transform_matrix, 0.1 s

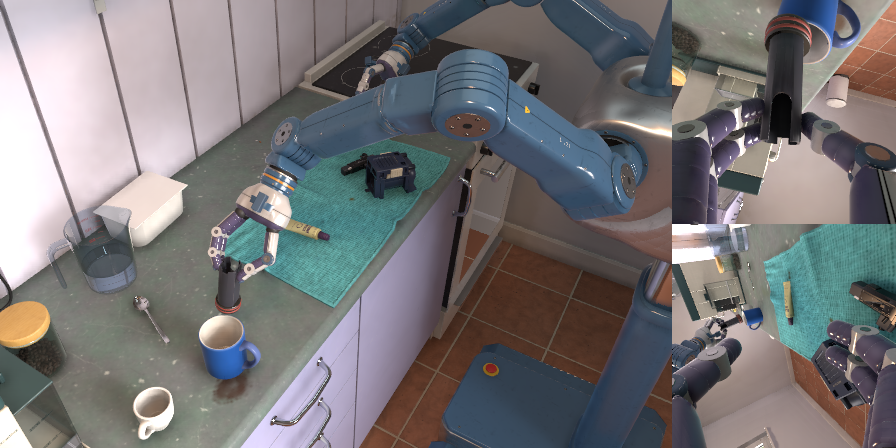R 664 -30 1085, 8 88 -46, -13 -45 -89, 70, tips 0 -44 145, 12 42 147, -12 43 147. L 562 602 1111, 8 76 -65, -98 -6 -19, 25, tips 0 20 146, 12 -22 147, -12 -21 146. Camera 36 1136 1835, 40 -65 -65, -85 -53 1
right matrix: 0.988 -0.130 0.084 0.664 -0.134 -0.446 0.885 -0.030 -0.078 -0.886 -0.458 1.085; gripper: 0.070; thumb: 0.000 -0.044 0.145; index: 0.012 0.042 0.147; middle: -0.012 0.043 0.147
left matrix: 0.185 -0.980 0.078 0.562 -0.650 -0.063 0.757 0.602 -0.737 -0.190 -0.649 1.111; gripper: 0.025; thumb: 0.000 0.020 0.146; index: 0.012 -0.022 0.147; middle: -0.012 -0.021 0.146

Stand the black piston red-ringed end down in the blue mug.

right matrix: 0.988 -0.131 0.085 0.664 -0.136 -0.446 0.884 -0.030 -0.078 -0.885 -0.459 1.086; index: 0.012 0.043 0.147; middle: -0.012 0.042 0.147
left matrix: 0.090 -0.996 -0.006 0.562 -0.661 -0.065 0.748 0.631 -0.745 -0.063 -0.664 1.112; gripper: 0.010; thumb: 0.000 0.002 0.138; index: 0.012 -0.008 0.142; middle: -0.012 -0.009 0.143
